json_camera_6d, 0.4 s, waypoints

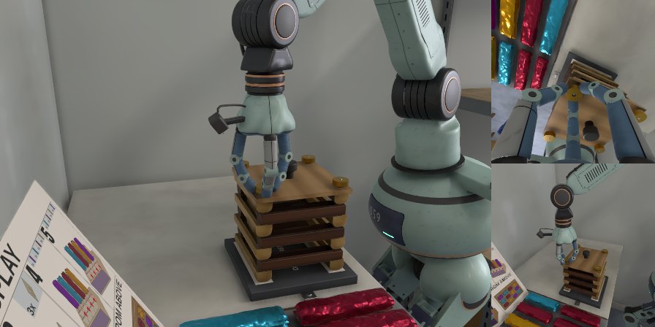R 30 34 697, 1 95 30, -17 -30 94, 22, tips 0 -18 147, 16 10 148, -17 10 149. Base. Camera 444, 0 -95 -31
{"arm": {"position": [0.030, 0.034, 0.697], "rotation": [-0.986, 0.056, -0.159, -0.168, -0.299, 0.939], "gripper": 0.022, "thumb": [0.000, -0.018, 0.147], "index": [0.016, 0.010, 0.148], "middle": [-0.017, 0.010, 0.149]}, "base": [0.000, 0.000, 0.000]}

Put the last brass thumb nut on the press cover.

{"arm": {"position": [0.028, 0.035, 0.697], "rotation": [-0.864, -0.149, 0.481, 0.504, -0.265, 0.822], "gripper": 0.008, "thumb": [0.000, -0.017, 0.145], "index": [0.013, 0.005, 0.144], "middle": [-0.015, 0.009, 0.146]}, "base": [0.000, 0.000, 0.000]}
